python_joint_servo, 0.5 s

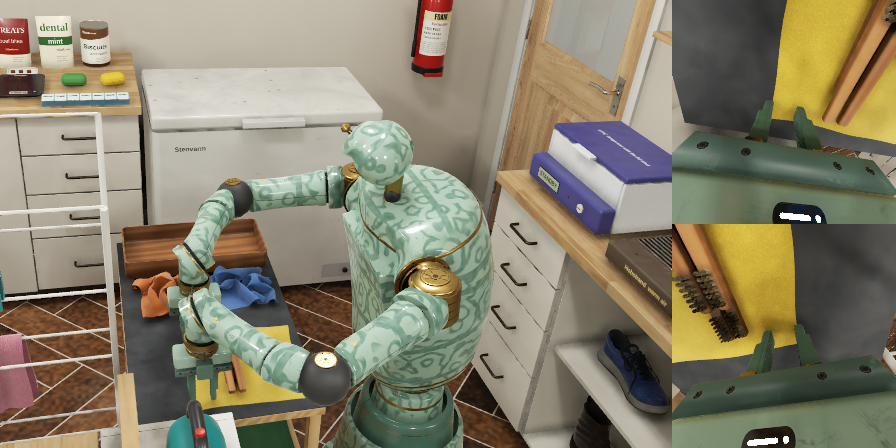R joints 97 12 -85 81 120 -113 15, 546 -19 21, 0 -1 -100, 100 2 0, 30. L joints 98 36 -86 93 122 -111 3, 553 179 21, -1 0 -100, -100 0 1, 30. Torso joints 217. Base. Camera 712 1371 1132, -28 -82 -50, -96 28 8
right.servo_j([1.699, 0.203, -1.490, 1.415, 2.096, -1.976, 0.267])
right.gripper.move(0.030)
left.servo_j([1.712, 0.633, -1.508, 1.624, 2.129, -1.934, 0.046])
left.gripper.move(0.030)
torso.move(0.217)
base.move(0.000, 0.000, 0.000)

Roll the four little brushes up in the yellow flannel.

right.servo_j([1.678, 0.202, -1.492, 1.409, 2.069, -1.962, 0.256])
left.servo_j([1.689, 0.631, -1.508, 1.617, 2.101, -1.916, 0.034])
